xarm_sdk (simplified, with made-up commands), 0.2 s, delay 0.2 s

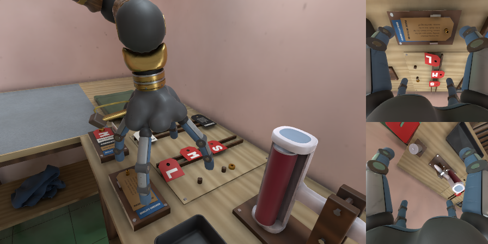R 645 -424 317, 0 0 -100, 0 100 0, 195, tips 0 -110 179, 109 0 179, 0 109 179, -109 0 179. L 460 -35 67, 12 -1 -99, -75 66 -9, 195, tips 0 109 179, 108 0 179, 0 -108 179, -108 0 179. Camera 304 -397 365, 44 77 -45, 87 -48 3
right.set_servo_cartesian([645.2, -424.2, 316.7, -180.0, -0.2, -180.0])
right.set_gripper_position(850)
right.move_thumb(0.0, -109.6, 178.9)
right.move_index(109.4, 0.0, 179.0)
right.move_middle(0.0, 109.4, 179.0)
right.move_ring(-109.4, 0.0, 179.0)
left.set_servo_cartesian([460.0, -35.3, 67.2, -174.7, 4.1, -131.1])
left.set_gripper_position(850)
left.move_thumb(0.0, 108.7, 178.5)
left.move_index(108.4, -0.1, 178.5)
left.move_middle(0.0, -108.2, 178.7)
left.move_ring(-108.3, 0.2, 178.9)

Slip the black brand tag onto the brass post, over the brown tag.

right.set_servo_cartesian([645.0, -424.3, 316.7, -179.9, -0.1, -180.0])
left.set_servo_cartesian([463.2, -32.0, 67.4, -174.7, 4.1, -131.2])
left.set_gripper_position(826)
left.move_thumb(0.0, 101.7, 178.5)
left.move_index(102.4, -0.1, 178.5)
left.move_middle(0.0, -102.2, 178.7)
left.move_ring(-102.3, 0.2, 178.9)
